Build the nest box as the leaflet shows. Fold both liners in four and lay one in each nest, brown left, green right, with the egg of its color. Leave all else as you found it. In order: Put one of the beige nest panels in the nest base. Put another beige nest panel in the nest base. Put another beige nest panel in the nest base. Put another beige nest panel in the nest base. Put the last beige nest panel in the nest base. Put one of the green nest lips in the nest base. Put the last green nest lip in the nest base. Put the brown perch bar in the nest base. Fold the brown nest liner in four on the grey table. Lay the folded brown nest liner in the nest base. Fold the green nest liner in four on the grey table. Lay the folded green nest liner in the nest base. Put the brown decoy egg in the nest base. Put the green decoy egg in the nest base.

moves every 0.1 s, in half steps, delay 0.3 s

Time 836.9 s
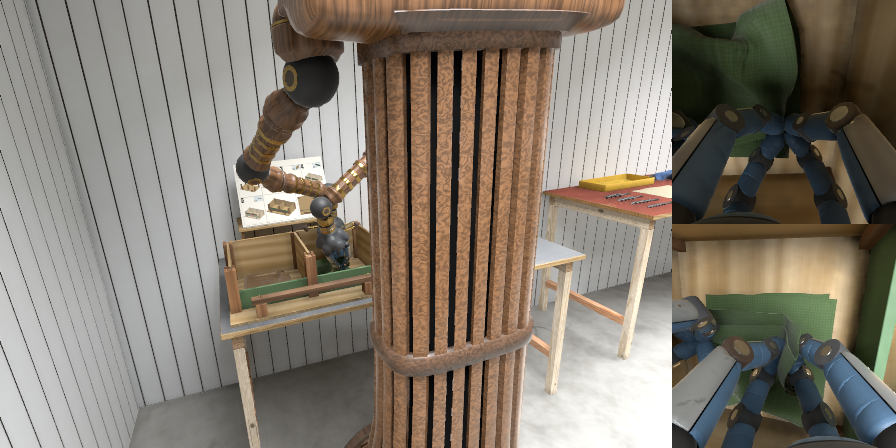C517 R493654601519593530459536416001t500489680i512503681m501510683r489496681e559526607 L486655628500600500413500550005t500513674i513500673m499488673r489504672e430543551

R508504499497502499500 L509508501
R509506501 L510508502
R509506501499502498500 L510506502
R509504501 L509504501
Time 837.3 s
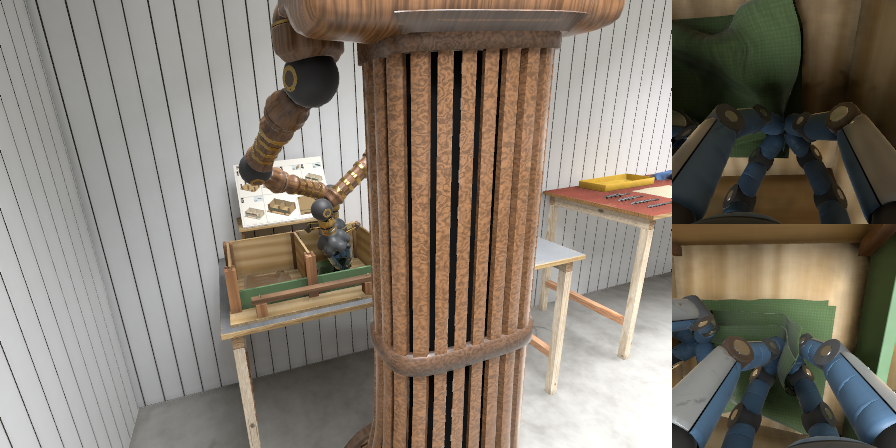C517 R494655601521593530460536416001t500489680i512503681m501510683r489496681e559526606 L487657629500600500413500549005t500513674i513500673m500488673r489504672e431543551

R508504499499500498500 L507504501
L504502500
L504500500
hold
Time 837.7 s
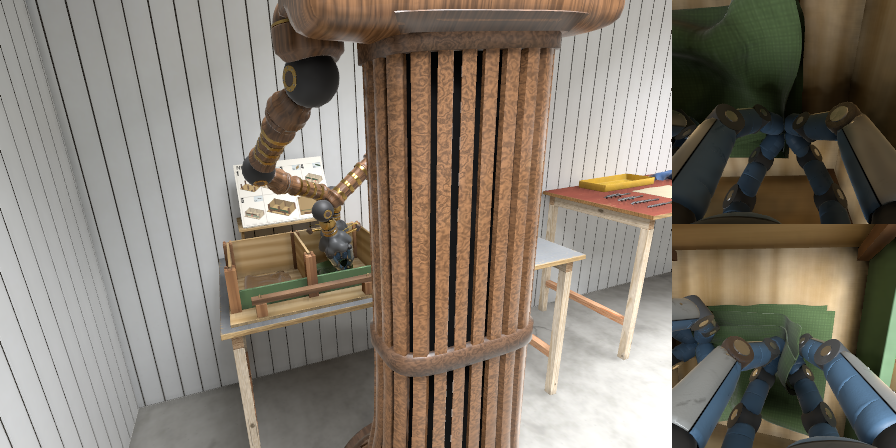C517 R496657602522593529460536416001t500489680i512503681m501510683r489496681e559527606 L489659629500600500413500549005t500513674i513500673m500488673r489504672e433545552

hold
hold
L500498500500498500500
hold
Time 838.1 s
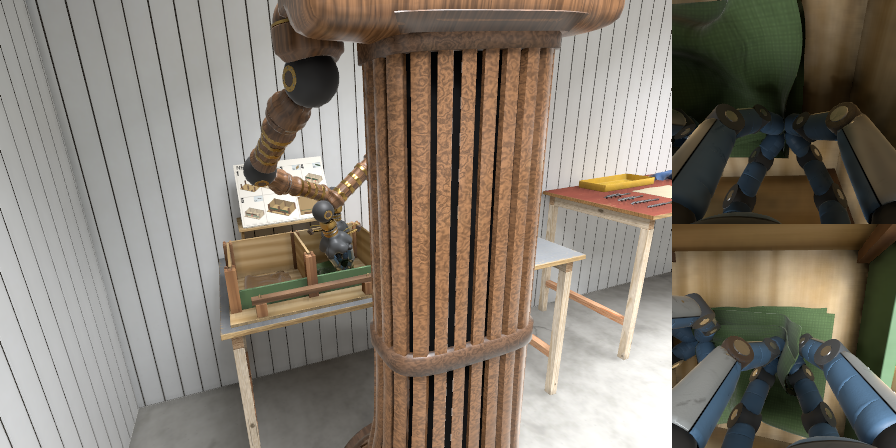C517 R496657602523593529460536416001t500489680i512503681m501510683r489496681e559528606 L490659629500600500413500549005t500513674i513500673m500488673r489504672e434545552

R504500498 L500500500
R506502498 L502502499
R506504498 L504504500
R506506498 L504506500501498502500
R508508499 L504506500
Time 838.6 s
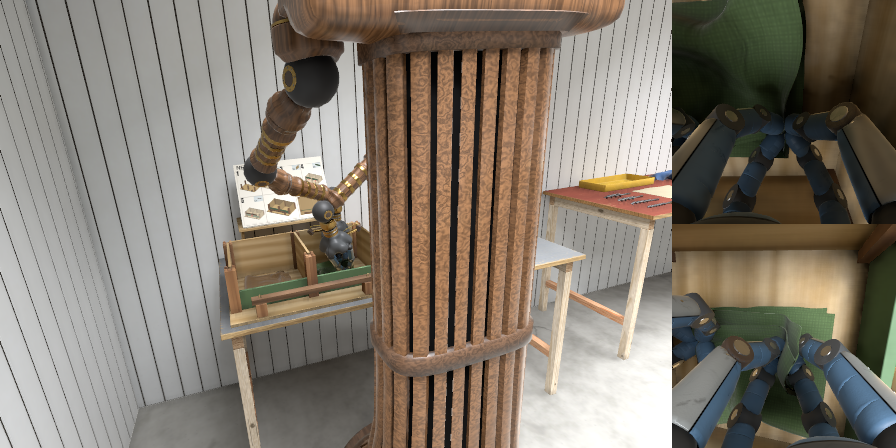C517 R497658602523593529460536416001t500489680i512503681m501510683r489496681e560528606 L490660629500600500413500549005t500513674i513500673m500488673r489504672e434545552

R508508499 L506506500
R508506499 L507506501
R508504499 L504506500502498499500
L502504499
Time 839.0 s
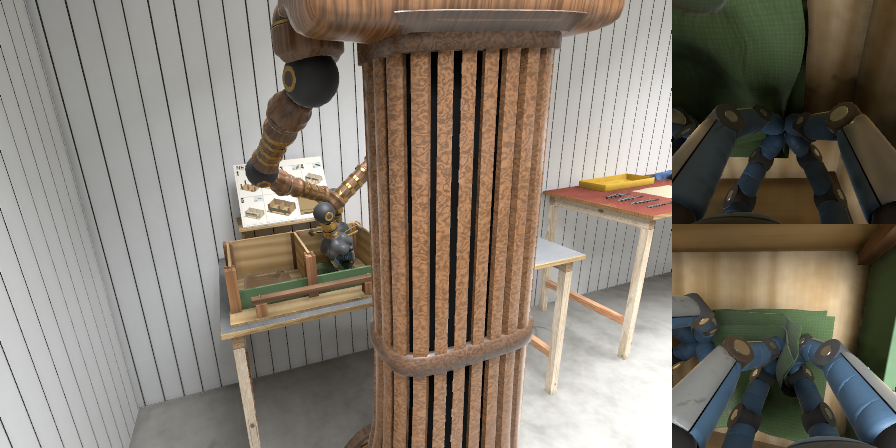C517 R497659602523593529460536416001t500489680i512503681m501510683r489496681e560529606 L490661629500600499412500548005t500513674i513500673m500488673r489504672e436546553

R503500497 L502500499
hold
hold
L500500500
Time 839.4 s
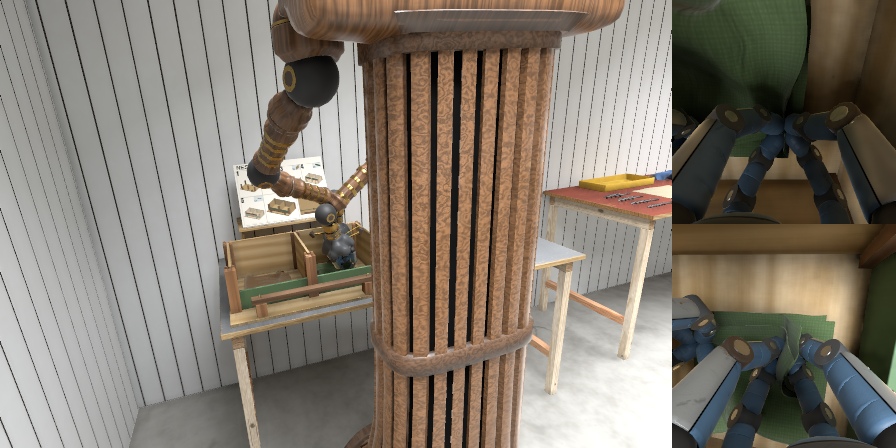C517 R499661602522593529460536416001t500489680i512503681m501510683r489496681e561530606 L491663630500600500412500547005t500513674i513500673m500488673r489504672e437547553

hold
hold
hold
Rt500529479i456497464m499455463r542504465 Lt500483488i473500480m500527480r525496481
Rt500510490i479497483m499478481r520504482 Lt500497496i490500492m500510493r508496493
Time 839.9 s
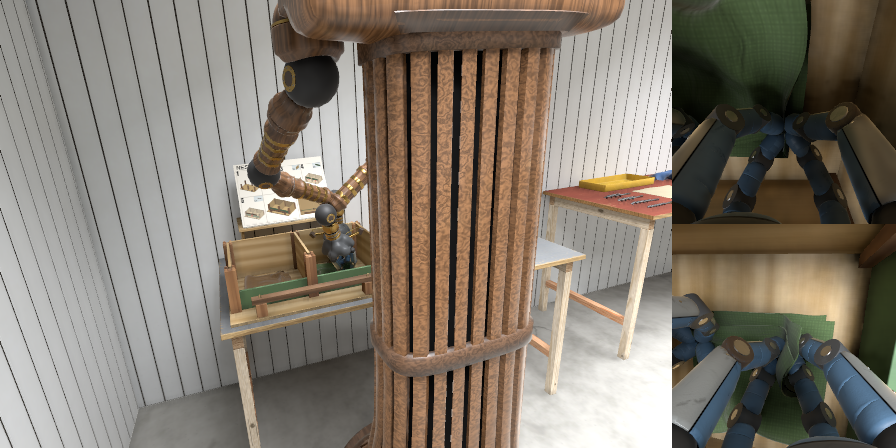C517 R498661602522593529460536416001t500489680i512503681m501510683r489496681e561530606 L491663630500600500412500547005t500513674i513500673m500488673r489504672e437547553

Rt500487500i510497498m499511497r491504496 Lt500512503i510500503m500489504r487496504
Rt500481500i521497500m499520497r481504498 Lt500517505i518500506m501481506r480496506
Rt500479501i521497500m499524499r478504500 Lt500518506i520499507m501478507r478495507
Rt500488500i514499500m500517500r484501502 Lt500509503i512500504m501487504r488498504
Rt500497500i504500500m500506500r494500501 Lt500502500i504500501m500496501r496500501
Rr500500501
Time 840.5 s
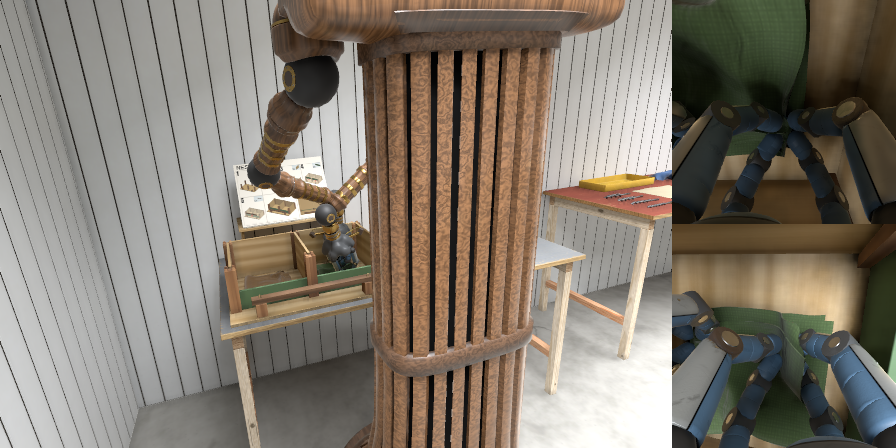C517 R499661602523593528460536415018t500479679i519501678m500517678r482499677e561530606 L491663630500600500412500547024t500523676i520500675m500480676r480501675e437547553

hold
Lr501500500
hold
hold
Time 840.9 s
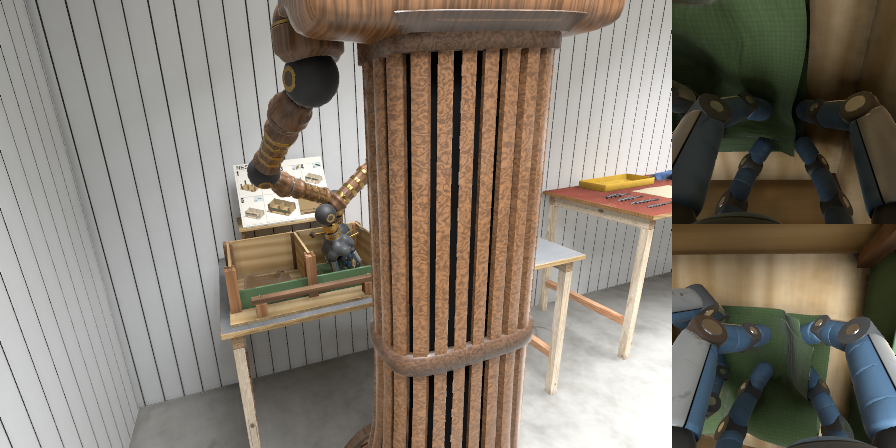C517 R499661602523593528460536416044t500468679i532500679m500532678r468500679e561530606 L491663630500600500412500547044t500531679i532500679m500468679r468500679e437547553

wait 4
R502498499 L501496497
R502496499 L501494497
R502492499 L502490499
R502486499 L502486499
R503484497 L502482499
R502482495502500499500 L502480499
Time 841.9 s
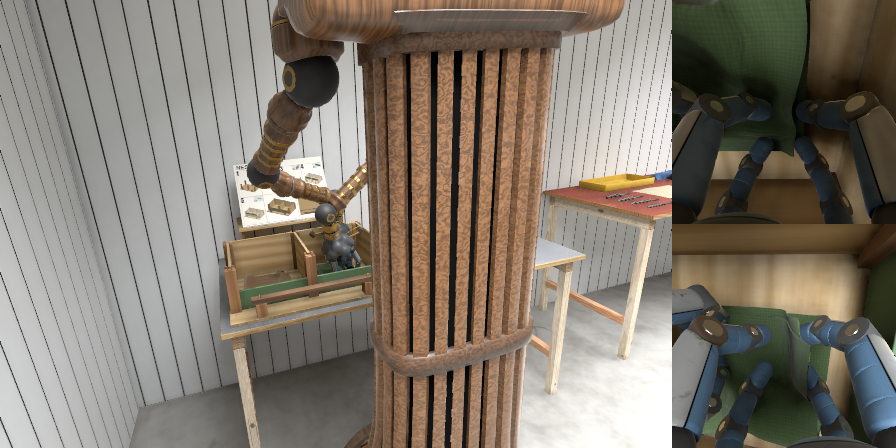C517 R499660602523593528460536416044t500468679i532500679m500532678r468500679e561529606 L491662630500600500412500547044t500531679i532500679m500468679r469500679e436547553

R501482493 L499478498
R502482490e495488504 L497478499
R505482487 L498478501e498486510
R505480485503500501500 L500476500498502501500
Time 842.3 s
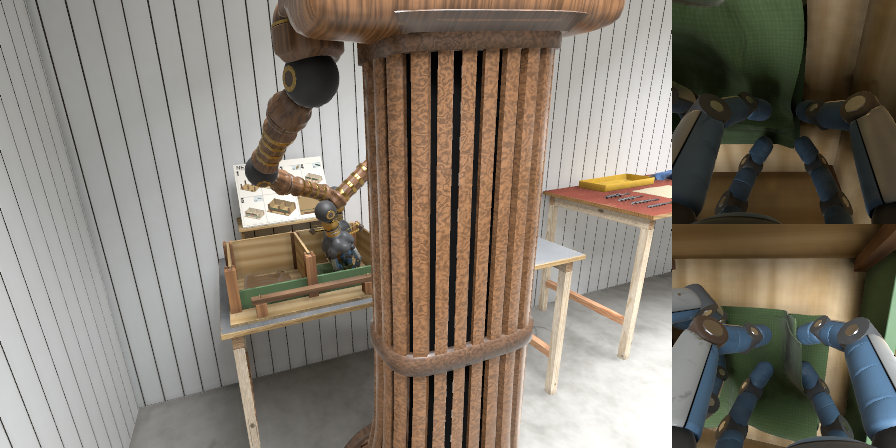C517 R499657602523593529460536416044t500468679i532500679m500532678r468500679e561528607 L491659630500600500412500547044t500531679i532500679m500468679r469500679e435546553

R504476483 L499472498
R503472486502498504500 L498468496500500500500
R502466488500498506500 L497460497
R502460490500500506500 L498456494
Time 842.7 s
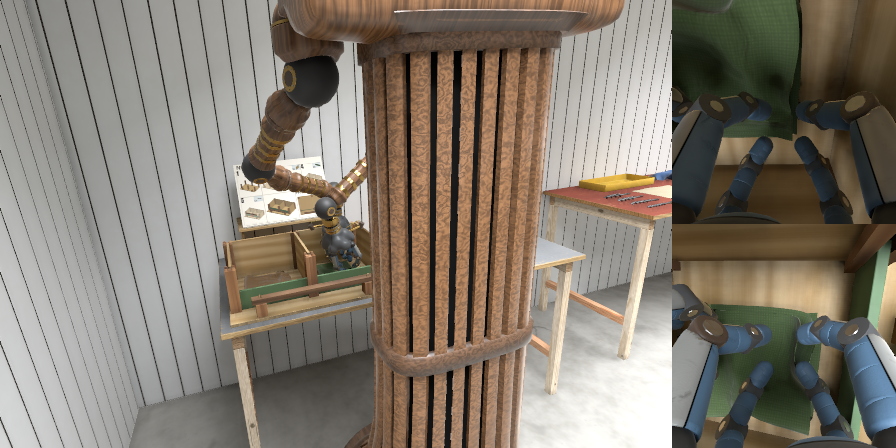C517 R499653599522593530460537416044t500468679i532500679m500532678r468500679e561525608 L491654630500600500412500548044t500531679i532500679m500468679r469500679e433543553

R501456493500500506500 L500454494
R501454493501500508500e515472515 L500452496
R500450496501500508500e516464517 L498446496
R500444494499500507500 L497442497
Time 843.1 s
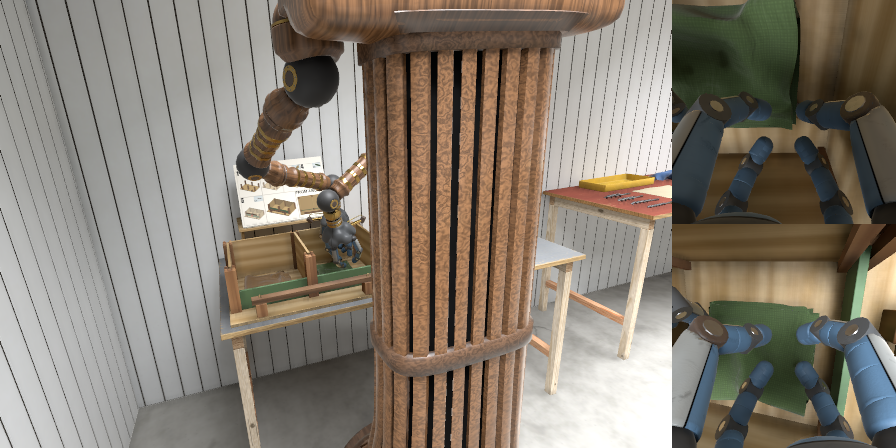C517 R499645597518593531459536416044t500468679i532500679m500532678r468500679e564521611 L490645630500600500412500547044t500531679i532500679m500468679r469500679e429539553

R500438494497500508500 L496438495e483468507
R500438496497500508500 L498436494
R500436496497500508500 L500436494
R500438496497500508500 L498438496
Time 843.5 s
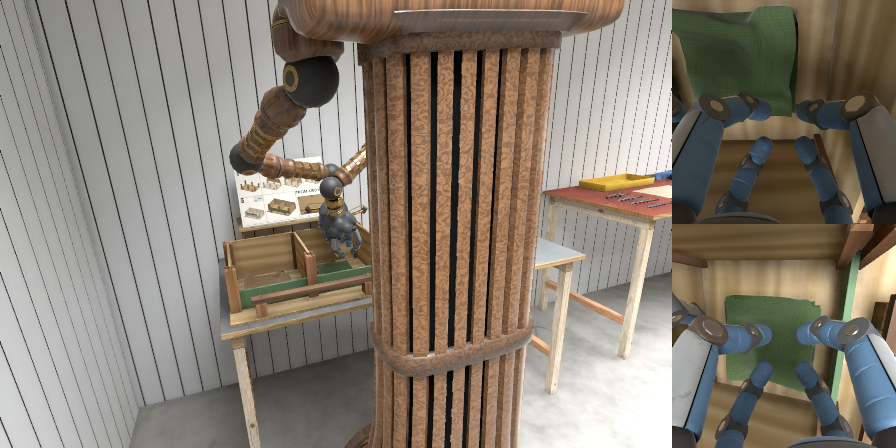C517 R498634596512594531457533416044t500468679i532500679m500532678r468500679e568514614 L489634629500600500412500547044t500531679i532500679m500468679r469500679e424535552

R500436494497500508500 L498436496
R500438494499500507500e523462512 L498438496e491468508
R500446496499500507500e517462510 L498446496
R501456497498500505500e518474507 L498454496
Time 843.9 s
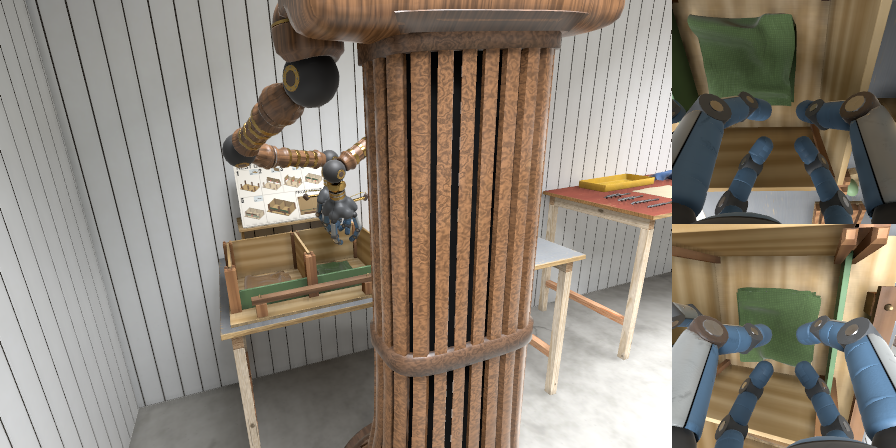C517 R498618595505596528455528415044t500468679i532500679m500532678r468500679e576504619 L488618628500600500412500547044t500531679i532500679m500468679r469500679e419527553

R501472497 L498472496
R499484498 L499484498
R502494499500500500500
R502498499
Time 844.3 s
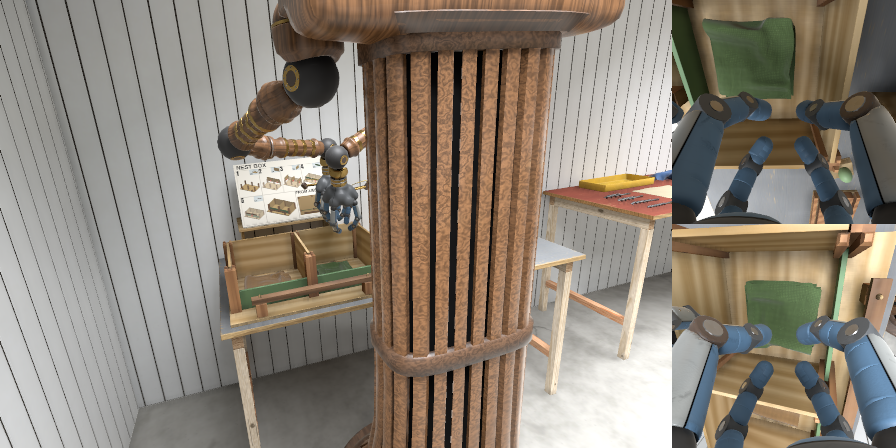C517 R497609594501596528454525415044t500468679i532500679m500532678r468500679e579499620 L487609628500600500412500547044t500531679i532500679m500468679r469500679e417522553

hold
hold
hold
Rt500494500i506500500m500506501r494500500 L501498497
R504498500t500489500i511500500m500511501r489500500 L498496494
